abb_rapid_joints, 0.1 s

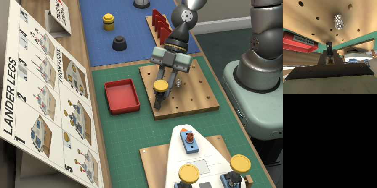R joints 84 30 95 141 18 12 -68, 427 121 67, 41 58 -70, -82 58 0, 21. Torso joints 374. Camera 641 798 796, -15 -67 -72, -98 21 1
MoveAbsJ [84.0,30.2,95.4,140.7,18.4,11.5,-68.3], vmax, fine, tool0;
g_MoveTo 21.1;
Set_torso [373.5];

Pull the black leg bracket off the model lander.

MoveAbsJ [83.4,30.5,94.6,141.1,18.1,10.8,-68.5], vmax, fine, tool0;
g_MoveTo 0.0;
